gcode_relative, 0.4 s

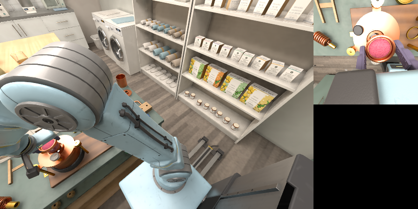R 423 369 186, 34 6 -94, 17 -98 0, 57. Base. Camera 0 134 643, 51 -43 -75, -65 -76 0

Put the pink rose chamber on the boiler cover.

G91 G1 X-1.3 Y0.6 Z-1.3 A0.0 B0.0 C0.0 S47.6
